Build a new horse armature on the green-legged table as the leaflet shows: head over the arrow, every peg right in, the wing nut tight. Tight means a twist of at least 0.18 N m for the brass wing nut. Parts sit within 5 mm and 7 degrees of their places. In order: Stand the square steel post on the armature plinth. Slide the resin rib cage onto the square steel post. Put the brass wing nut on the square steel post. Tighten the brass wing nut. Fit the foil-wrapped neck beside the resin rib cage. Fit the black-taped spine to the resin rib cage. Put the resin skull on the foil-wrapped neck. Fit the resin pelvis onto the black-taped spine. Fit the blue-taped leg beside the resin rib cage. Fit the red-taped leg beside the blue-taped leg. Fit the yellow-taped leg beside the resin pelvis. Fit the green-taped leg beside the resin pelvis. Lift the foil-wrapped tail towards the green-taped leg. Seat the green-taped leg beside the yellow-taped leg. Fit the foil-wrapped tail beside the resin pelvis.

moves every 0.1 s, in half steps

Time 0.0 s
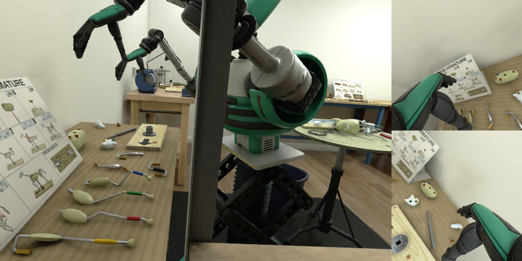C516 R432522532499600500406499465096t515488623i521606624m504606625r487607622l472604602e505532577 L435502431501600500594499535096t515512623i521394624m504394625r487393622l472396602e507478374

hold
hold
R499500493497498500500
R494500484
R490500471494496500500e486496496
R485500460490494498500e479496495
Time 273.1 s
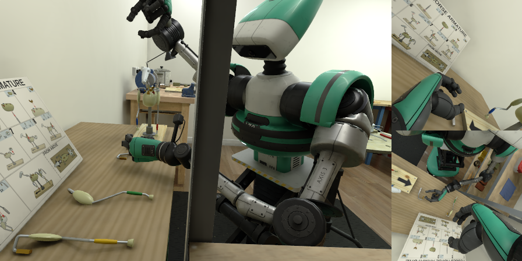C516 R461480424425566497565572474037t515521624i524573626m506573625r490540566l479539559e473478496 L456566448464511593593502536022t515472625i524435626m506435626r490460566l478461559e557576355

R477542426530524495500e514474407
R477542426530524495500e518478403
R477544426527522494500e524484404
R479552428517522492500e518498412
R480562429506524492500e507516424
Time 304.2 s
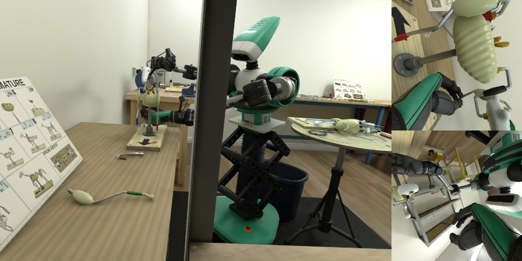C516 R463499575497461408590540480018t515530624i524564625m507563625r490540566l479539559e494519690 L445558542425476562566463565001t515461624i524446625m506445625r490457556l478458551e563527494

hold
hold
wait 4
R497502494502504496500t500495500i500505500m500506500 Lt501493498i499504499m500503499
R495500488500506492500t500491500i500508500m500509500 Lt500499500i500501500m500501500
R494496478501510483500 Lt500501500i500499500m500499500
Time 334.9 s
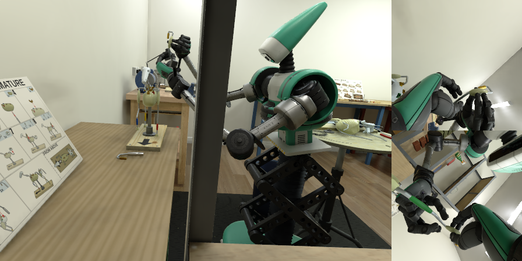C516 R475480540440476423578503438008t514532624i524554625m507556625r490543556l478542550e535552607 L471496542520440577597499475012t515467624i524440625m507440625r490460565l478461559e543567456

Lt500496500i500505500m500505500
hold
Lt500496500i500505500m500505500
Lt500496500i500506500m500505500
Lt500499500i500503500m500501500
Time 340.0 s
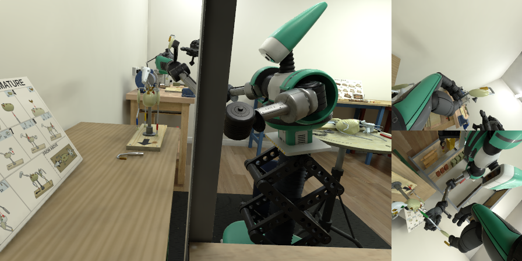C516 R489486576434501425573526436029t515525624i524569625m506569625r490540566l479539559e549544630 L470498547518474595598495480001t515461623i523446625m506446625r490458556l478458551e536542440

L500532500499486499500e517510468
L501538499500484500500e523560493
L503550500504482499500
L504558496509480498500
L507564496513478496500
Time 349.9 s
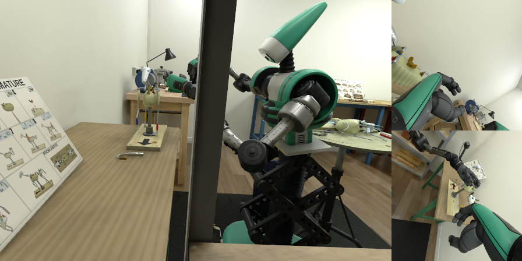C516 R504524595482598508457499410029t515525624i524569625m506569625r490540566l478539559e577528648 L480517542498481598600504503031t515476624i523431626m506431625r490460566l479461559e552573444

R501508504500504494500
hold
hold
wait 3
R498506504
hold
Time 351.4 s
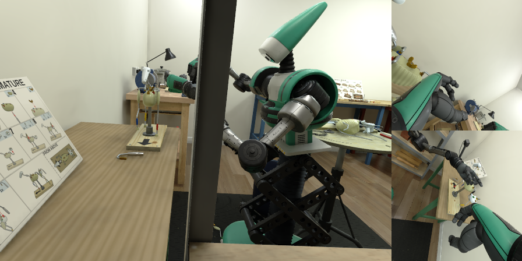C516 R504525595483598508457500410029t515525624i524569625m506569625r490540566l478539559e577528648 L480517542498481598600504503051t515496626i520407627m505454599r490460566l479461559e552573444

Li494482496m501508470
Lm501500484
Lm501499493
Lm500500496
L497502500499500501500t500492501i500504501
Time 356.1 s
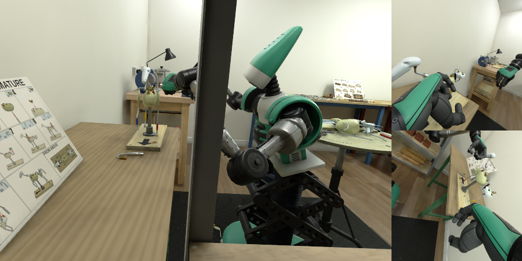C516 R507547596489599510457505410029t515525624i524569625m506569625r490540566l478539559e570557648 L485531501519560577583532454018t517475606i517430608m506456575r490460567l479461560e542572420

R552538526510496469500e517494504 L460546464482520516500
R557542527513496467500e525488507 L455550462479522519500
R562544528513496464500e528490507 L454552461478522520500
R562544528513496464500e522496504 L456550459478522517500
R554536524513496470500e520498504 L461544465481520515500
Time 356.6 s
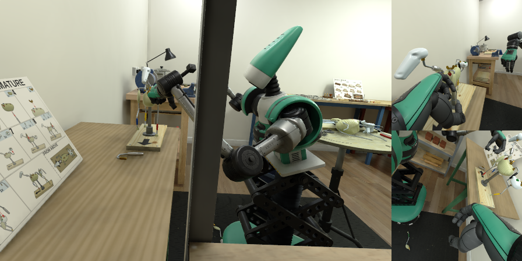C516 R523556602515597521464525410029t515525624i524569625m506569625r490540566l479539559e575559648 L475544490522575562567534434018t517475606i517430608m506456575r490460567l479461560e538571423

R543532521511496474500e525486507 L468538473484516515500
R537530518508496476500e536474511 L472534477485514513500
R533526516508498479500e539466511 L473530476487512512500
R529524514508498482500e535468509 L473530476487512509500
R526522514507498483500e527468506 L473532476488512511500
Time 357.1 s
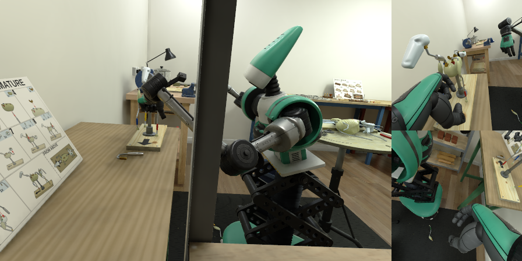C516 R534563607533590529472538412029t515525624i524569625m506569625r490540566l479539559e583556650 L468552483520585549554532422018t517475606i517430608m506456575r490460567l479461560e535567426

R525520513505498485500e525472504 L470534476487514512500
R523520511505498485500e520476504 L465542470482518516500
R516516509503498489500e514478504 L460548464479522519500
L458554459476522519500
R500504503500500497500 L456552459476522519500
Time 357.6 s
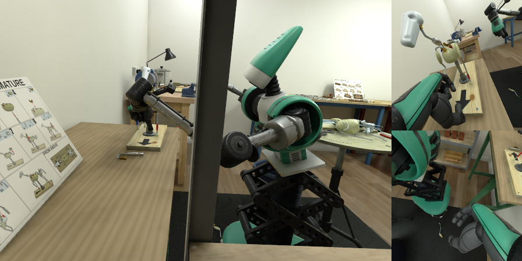C516 R539566609541585533478544413029t515525624i524569625m506569625r490540566l479539559e588551650 L460563473514593533536526410018t517475606i517430608m506456575r490460567l479461560e531562430

L457552458478522520500
L458552459479522519500
L461550462479520519500
R497504503 L465542470482518516500
L474530477487514512500
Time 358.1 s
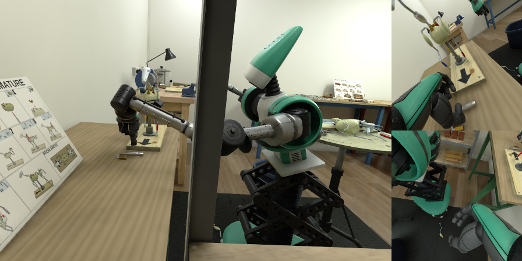C516 R539566609541585533478544413029t515525624i524569625m506569625r490540566l479539559e588551650 L450576463504599515515514402018t517475606i517430608m506456575r490460567l479461560e526555436

L482520486491508508500
hold
hold
hold
hold
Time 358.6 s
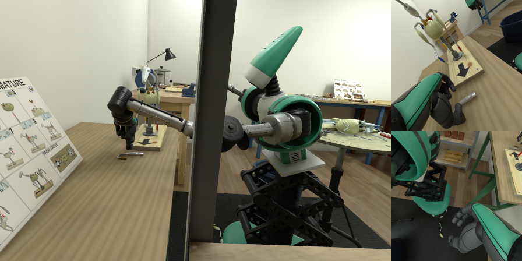C516 R539566609541585533478544413029t515525624i524569625m506569625r490540566l479539559e588551650 L448578460500599511511511401018t517475606i517430608m506456575r490460567l479461560e525553437

L496510501
L494518503
L496528504499500501500
L497534505
L497536505
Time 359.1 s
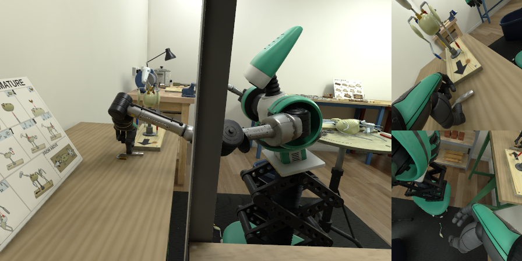C516 R539566609541585532478544413029t515525624i524569625m506569625r490540566l479539559e588551650 L448583461500600510511510401018t517475606i517430608m506456575r490460567l479461560e526556437

L497532505
L496526504
L497522503
L497518503
L497512503
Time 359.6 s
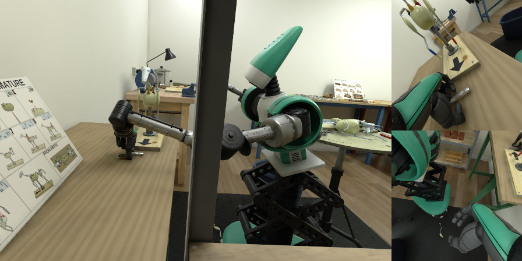C516 R539566609541585532478544413029t515525624i524569625m506569625r490540566l479539559e588551650 L448588461500599510511510401017t517475606i517430608m506456575r490460567l479461560e527559436

hold
Lt501498501i500503500
Lt501496501i501505500
hold
Li501505500
Lt500498500i500505500
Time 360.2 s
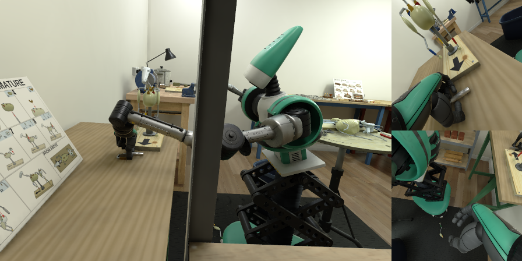C516 R539566609541585533478544413029t515525624i524569625m506569625r490540566l479539559e588551650 L448588461499600510511510401012t517472606i518435608m506456575r490460567l479461560e527559436

Li500505500
Lt500498500i500505500
Lt501497500i501505500
Lt501496501i501505500
L497506503i501505500
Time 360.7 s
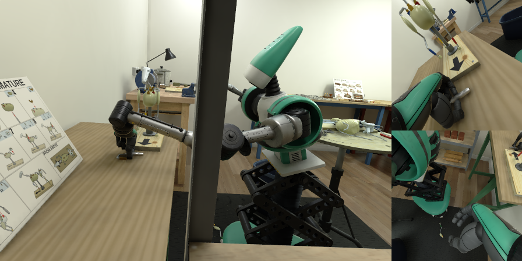C516 R539566609541585532478544413029t515525624i524569625m506569625r490540566l479539559e588551650 L448588461500599510511510401005t517469606i519442608m506457575r490460567l479461560e527560436

Lt500501500i500501499
Lt500498499i500503498m500500498r500500498l500500499
Lt501495498i501505497m500500497r500500497l501500497
Lt501494498i501506497m500500497
Lm500500497r500500497l501499497
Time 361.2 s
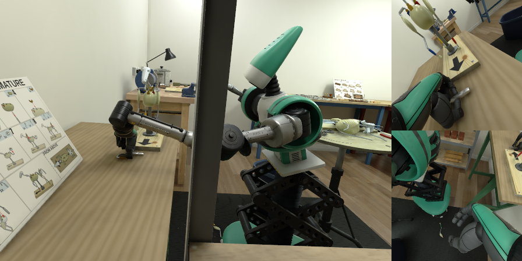C516 R539566609541585533478544413029t515525624i524569625m506569625r490540566l479539559e588551650 L448589462500599510511510401002t518466605i519443608m506456572r490460564l479461558e527560436

Lt500494498i501508496m500500497r500500497l501500497
Lm500500497
L496504501m500500497r500500497l500500498
hold
Lt501495498m500500497r500500497l500500498
R496502504499500501500t500502500i500498500m500499500 L496502501
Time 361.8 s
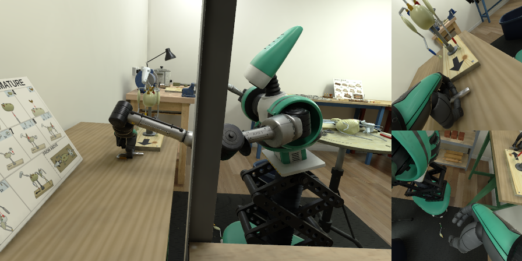C516 R539566609541585532478544413029t515525624i524569625m506569625r490540566l479539559e588551650 L448589462500599510511510401002t517466605i518443608m506456568r490460560l479461554e527560436

R496502504494502503500t501506499i499496499m500497499r500500498l500501499 L496498501m500500497r500499498l500499498
R494502505487504506500t500501500i500499500m500499500r500500501l500500501 L497486503
R493502507480506510500t500499500i500501500r500500501 L498470504
R490502509474506516500r500500501 L502454509504496499500m500499498r499499499l500499499
R488502511468508518500 L509448513509492495500
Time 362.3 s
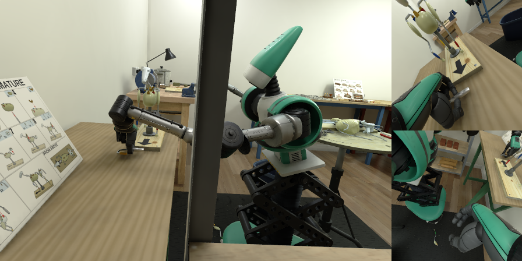C516 R538566609536591520473531409027t515526624i524568625m506568625r490540566l478539560e592554650 L448583462500599511512511401002t518466606i518443608m507456564r490459558l479459552e526558436

R487502509466508519500 L517448519515486489500
R488502511466508519500 L527452527519480485500r500499499l500499499
R488502511466508519500 L531460531521476484500e531532456
R490504509465508518500 L531464531522476486500
R490504509465508518500 L524472527519482488500
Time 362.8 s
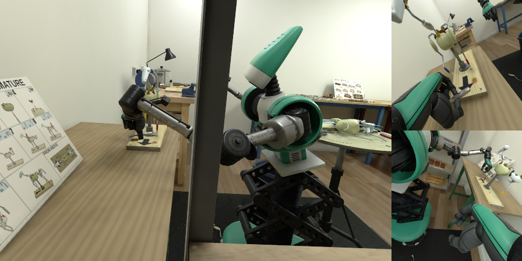C516 R535566610520597489464497407028t515525624i524568625m506568625r490540566l478539560e601563647 L455570469507596527531523408002t518466606i518443608m507455563r490458556l478458551e531562430

R488506511466510519500 L517482519513488491500
R488506511466510519500e536536481 L509490513507492493500
R488506511465508518500e534532481
R490506509465508518500
R490506509466508519500
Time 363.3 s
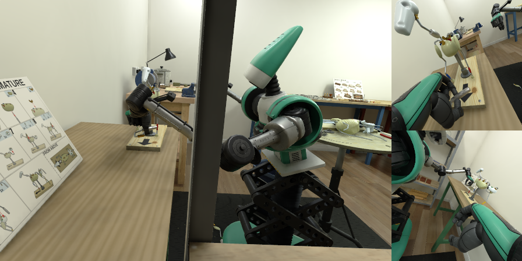C516 R532566610504592462461467414028t515525624i524568625m506568625r490540566l478539560e609571643 L459567472509594533538528412002t518466606i518443608m507455563r490458556l478458551e533565428

R488506508466510519500
R487506506466508519500
R480506499468508518500
R471502486471508521500e511532479
R458496465475508523500e504528483
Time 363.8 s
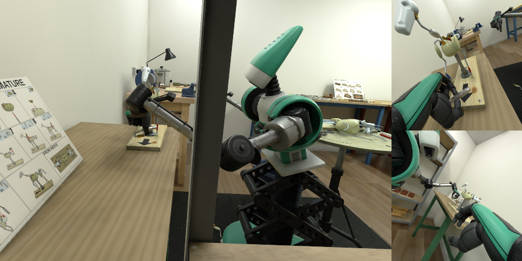C516 R528566610486577438464437431028t515525624i524568625m506568625r490540566l478539560e612581638 L458567472509594534538528412002t518466606i518443608m507455563r490458556l478458551e533565428

R445492445479508524500e492526488
R435488430482508524500e482524492
R429486421482508524500e472522496
R428484420483508526500e463524495
R428486420483508526500e451538487
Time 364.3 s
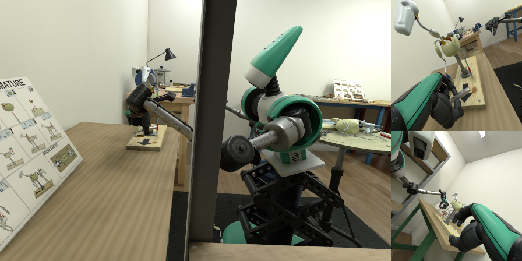C516 R511561591466558426477419447028t515525624i524568625m506568625r490540566l478539560e606586637 L458567472509594533538528412002t518466606i518443608m507455563r490458556l478458551e533565428

R427486418483508526500e444542483
R427484418483508526500e440536484
R427484418484508527500e437528484
R429488418486508529500e433528479
R437490417490508528500e433526476
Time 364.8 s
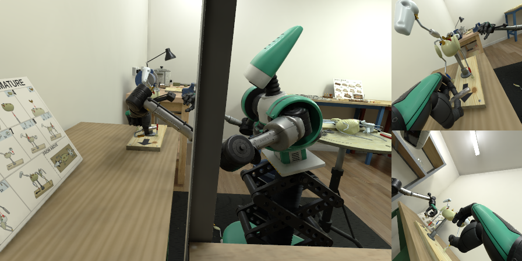C516 R493556570451538421495409460028t515525624i524568625m506568625r490540566l478539560e589595633 L458567472509594533538528412002t518466606i518443608m507455563r490458556l478458551e533565428

R447494416499508525500e437522478
R462498416510508526500e443508487
R478502415518508527500e452492500
R488504414527508527500
R491506414531508526500
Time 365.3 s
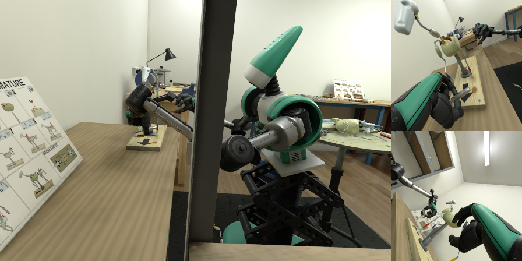C516 R484554550440531426511412454028t515525624i524568625m506568625r490540566l478539560e575596630 L458567472509594533538528412002t518466606i518443608m507455563r490458556l478458551e533565428

R492506416531506526500
R493508415531506526500
R495508416531506526500
R495510419531508526500
R493510423530506524500
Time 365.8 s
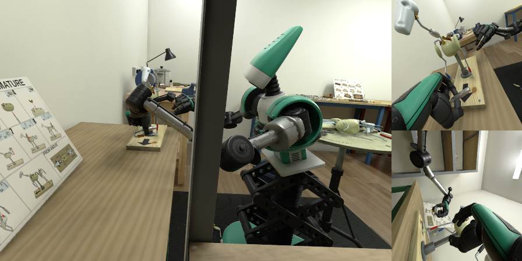C516 R481555526427535441525434429028t515525624i524568625m506568625r490540566l478539560e558584633 L458567472509594533538528412002t518466606i518443608m507455563r490458556l478458551e533565428

R494508422528504526500
R496508420528504526500
R492508419530506524500 Lt500495497i502509495r500499499
R490508417530508524500
R489508416531508526500
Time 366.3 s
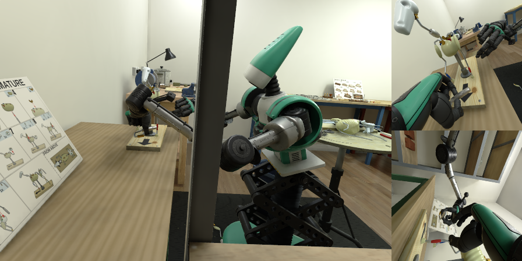C516 R479557505417532454533461414028t515525624i524568625m506568625r490540566l478539560e541585619 L458567472509594533538528412002t518466606i519443608m507455563r490457556l478458551e533565428

R491508414531508526500
R491510414531506526500
R492510419530506524500
R491510424528506523500
R492508437523506520500
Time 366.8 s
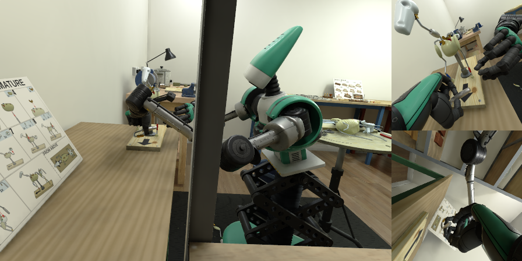C516 R477558484409523466533491406028t515525624i524568625m506568625r490540566l478539560e529586597 L458567472509594533538528412002t518466606i519443608m507455563r490457555l478458551e533565428

R494506454518506514500
R496506474511504509500
R496504490
hold
hold
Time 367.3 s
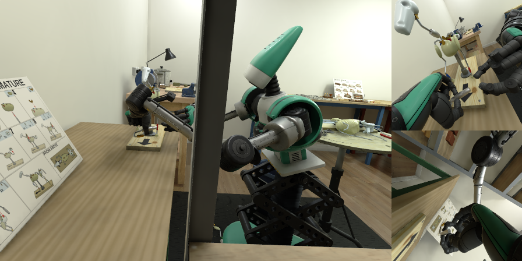C516 R476558477406519470530502405028t515525624i524568625m506568625r490540566l478539560e526584590 L458567472509594534538528412002t518466606i519443608m507455563r490457555l478458551e533565428

hold
hold
R496502504
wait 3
R489504499499500499500
R479506495496502498500t500502500i500497500m500498500
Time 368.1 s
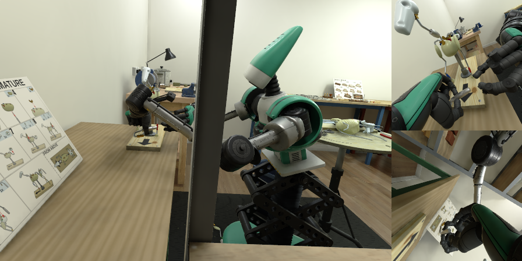C516 R476559477406520470530502405028t515525624i524568625m506568625r490540566l478539560e526584590 L458567472509594534538528412002t518466606i519443608m507455563r490457555l478458551e533565428

R467508490493502498500t500503500i500499500m500499500l501500499
R462510488492502497500t501507499i500497499m500497499r500500498l501501498
R464508489495502497500t500499500i500499500m501500500r499500500l501500500
R469508493t500504499i500497499m500498499r500500499l500501500
R476506494t499498501i500500501m500500501r500500501l500500501
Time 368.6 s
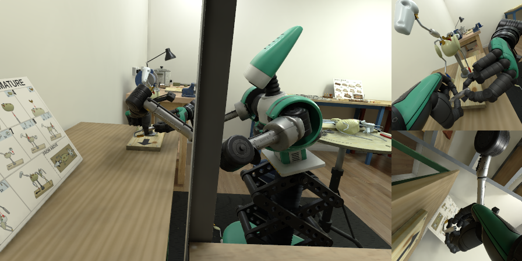C516 R468560474406520471529497404022t515529624i524565625m507566625r490540565l479539559e525584586 L458567472509594534538528412002t518466606i519443608m507455563r490457555l478458551e533565428

R483506496t500503500i499500500m500499500
R492504500t500507498i499498499m500497499r500500498l500500498
Rt500499500i501500500m500500501r500500501l500500501
Ri501501501m500501501r500500501l500500501
Rl500500501
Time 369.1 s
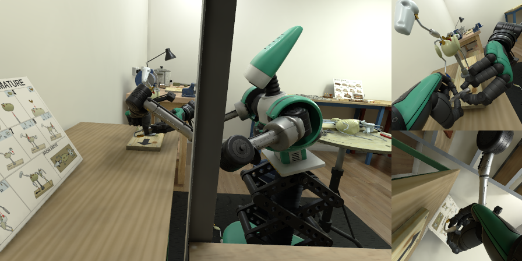C516 R466560474406520471529497404019t515531624i524565625m506565626r490540566l479539560e525584586 L458567472509594534538528412002t518466606i519443608m507455563r490457555l478458551e533565428

R497502503
Rt500504501i500494500m500494500
Ri500493500
Rt500505500i500493499
Rt500506500i500493500m500494500
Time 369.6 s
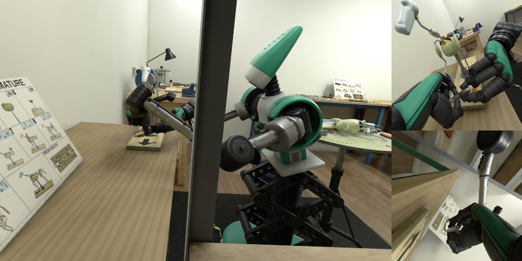C516 R466560474406520471529497404011t515533625i524559626m506560626r490540566l478539560e525584586 L458567472509594534538528412002t518466606i519443608m507455563r490457555l478458551e533565428

Rt500506500i500498500m500494500
Rt500505500m500494500
Rt500504498i499496498m500498498
Rt501510496i498492497m499495496r500500498l501500498
Rt501513495i498491497m499494496r500500497
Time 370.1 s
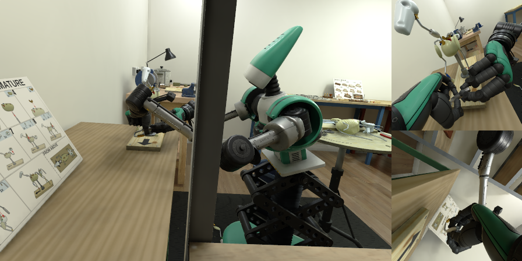C516 R466560474406520471529497404006t515536624i524557626m506556625r490540565l479539559e525584586 L458567472509594534538528412002t518466605i519443608m507455563r490457555l478458551e533565428

Rl501500497
Rr500500497
Rr500500497l501500498
Rr500500497l500500498
Rt502512496r500500497l500500498
Ri498492497r500500497l500500498
Rt502513495i498491497m500494497l500501498
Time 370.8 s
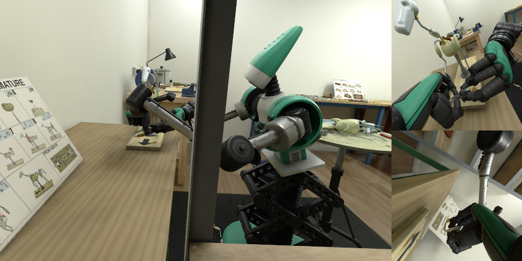C516 R466560474406520471529497404005t515537624i524557626m506556625r490540559l479540554e525584586 L458567472509594533538528412002t518466605i519443608m507455563r490457555l478458551e533565428

Rr500501497l500501498
Rl500501498
R500502503t502514495
Rm500493497r499501499l500501499
Rl500501499
Rt502516494i497490496r500502499
hold
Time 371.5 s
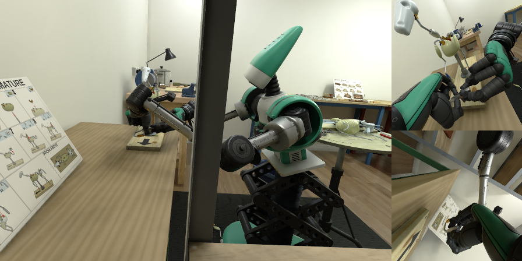C516 R466560474406520471529497404005t515537624i524557626m506556625r490542556l478542551e525584586 L458567472509594533538528412002t518466605i519443608m507455563r490457555l478458551e533565428

Lt500496499i501507497
Rm499492496 Lt500499500i500502499
L496502501t500501500i500499500
Lt500501500
Lt500502499i500499499
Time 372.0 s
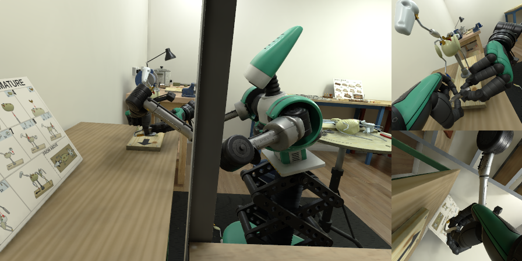C516 R466560474406520471529497404004t515537624i524557626m506556625r490543556l478542551e525584586 L458567472509594533538528412004t518467606i519441609m507455563r490457555l478458551e533565428

Lt500503500i500498499
Lt499506500i499493499m500500502r500501501l500501501
R497502503 Lt499509502i498488499m500501506r500501502
Lt499506501i498491499r500501505l501502505
Li499496500m500500506r500501504l501501504
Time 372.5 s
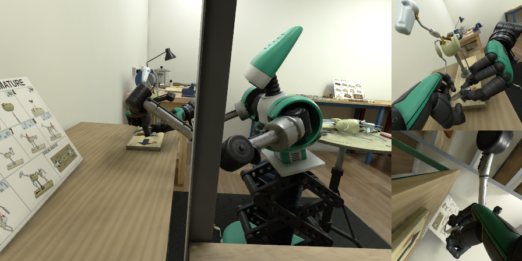C516 R466560474406520471529497404004t515537624i524557626m506555625r490543556l478542551e525584586 L458567472509594534538528412018t517476607i517430607m507456568r490458559l478460553e533565428

Lm500500506r500501507l501501506
Lr500501505l500501504
Lr500501505l500501504
L497502503r500500502l500500502
Lm500500501
L496502504r500500501
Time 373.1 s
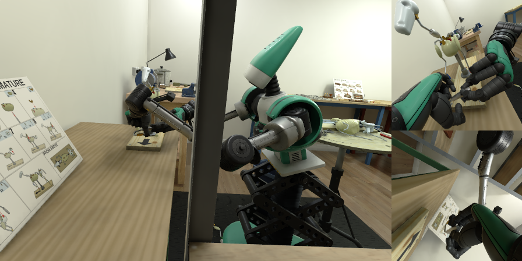C516 R466560474406520471529497404004t515537624i524557626m506555625r490543556l478542551e525584586 L458567472509594534538528412018t517476607i517430608m507456574r490460566l478461559e533565428

L496500504
Rm500494497r499501500 L494498505
L493494501
L489486497
L484474488
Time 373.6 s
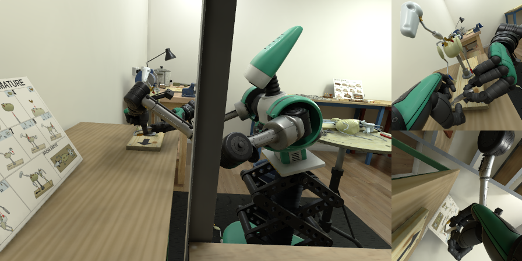C516 R466560474406520471529497404004t515537624i524557626m506556625r490543556l478542551e525584586 L457565472509594534538528412018t517476607i517430608m506456574r490460566l478461559e532563429

L476458476499496501500
Rt501515494 L471446464497492505500
L467436454494486508500
L468430446491480511500
L466426441488476513500
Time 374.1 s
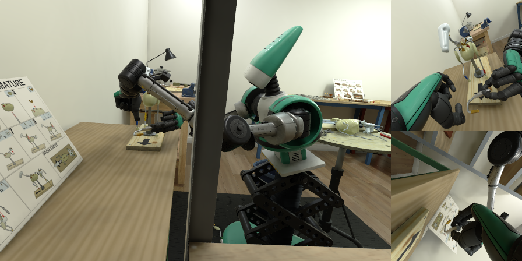C516 R466560474406520471529497404004t515537623i523557626m506556625r490543556l478542551e525584586 L449549460500595530546527415018t517476607i517430608m506456574r490460566l478461559e529551431

L467426439488474516500
L468432443488474516500
L472440450491476514500
L478456463492482509500
L484472476494488508500
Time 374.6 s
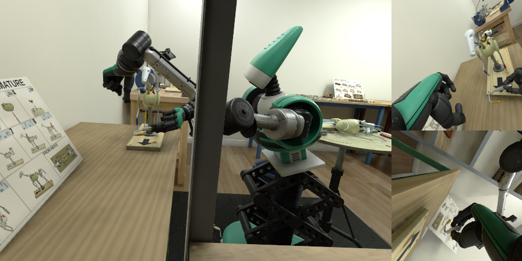C516 R466560474406520471529497404004t515537623i523557626m506556625r490543556l478542551e525584586 L442534447485597521558526423018t517476607i517430608m506456574r490460566l478461559e529538430

L489486491
hold
L496502501
hold
hold
hold
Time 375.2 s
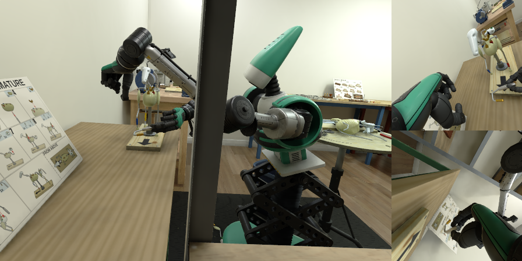C516 R466560474406520471529497404004t515537623i523557626m506556625r490543556l478542551e525584586 L442533446483597519559526423018t517476607i517430608m506456574r490460566l478461559e529536430

R502500509499500496500 L505500493499498501500
R506498519501500489500 L514498480497496505500
R514492533501502480500 L529496461495492510500
R520488546502502472500 L543492446495488512500e552544426
R527486557503504465500 L553490431493484517500e566544417
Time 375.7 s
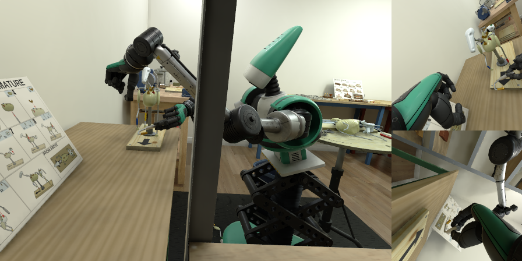C516 R469559480409531472527494404004t515537623i523557626m506556625r490543556l478542551e524582590 L447532439476596516561528426018t517476607i517430608m506456574r490460566l478461559e535542422

R529486563504504462500 L559486425493484519500e575540419
R529484565504504459500t500515495i498489496 L562486423493484519500
R527484567502504458500 L562486423493484519500
R526484565502504458500 L561484424492484521500
R528484564504502459500 L562484426492484521500
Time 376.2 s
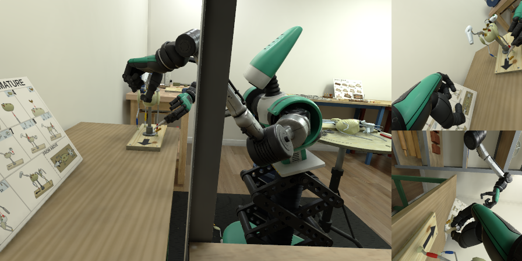C516 R478556495424561475521487403004t514537624i524556625m506556625r490543556l478542551e524577598 L462527418457590505566535433018t517476607i517430608m506456574r490460566l478461559e553550405

R527484567504502459500 L558486430493484517500
R527486567505504458500 L550488439495486515500
R525488567504504456500 L534490457497490511500
R525486567502504458500 L521494473495494507500
R523484574502508460500 L508498488
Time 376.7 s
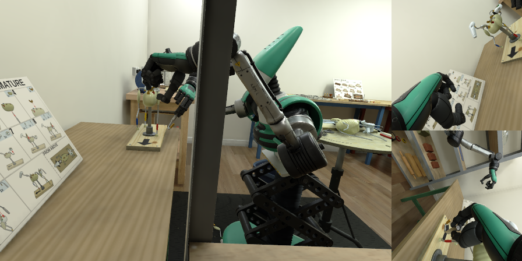C516 R487552511449583479514484402004t514537624i524556625m506556625r490543556l478542551e525573604 L473524404446584496568541439018t517476607i517430608m506456574r490460566l478461559e570552397

R521484580501512465500
R519482590498520467500
R516482599496526471500e525486552 L497502503500500500500
R514478608494530476500
R512478613493532477500 L497500503
